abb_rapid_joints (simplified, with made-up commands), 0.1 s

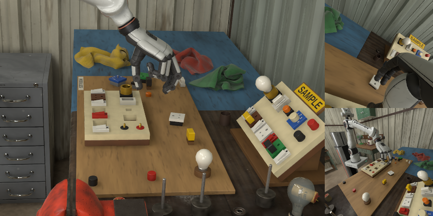R joints 10 7 104 -25 39 14, 661 -120 129, -1 1 -100, 91 -42 -1, 61, tips 21 25 177, 34 107 178, 9 108 178, -14 57 94, -30 55 85. Torso joints 329. Base. Camera 56 -1556 755, 37 83 -41, 92 -38 6
MoveAbsJ [10.4,7.5,103.9,-24.8,39.5,13.8], v10, fine, tool0;
g_MoveTo 60.8;
Set_thumb [21.3,25.2,176.6];
Set_index [33.8,107.0,177.8];
Set_middle [8.6,107.6,177.6];
Set_ring [-13.9,57.0,93.7];
Set_little [-30.3,55.2,84.5];
Set_torso [329.4];
Set_base [0.0,0.0,0.0];

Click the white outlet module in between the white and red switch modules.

MoveAbsJ [11.7,14.1,96.3,-27.6,40.3,16.9], v400, fine, tool0;
g_MoveTo 60.7;
Set_thumb [21.4,25.3,176.6];
Set_index [33.5,106.8,178.0];
Set_middle [8.6,106.8,177.8];
Set_ring [-14.0,56.9,93.6];
Set_little [-29.5,55.3,83.8];
Set_base [0.0,-0.1,0.0];
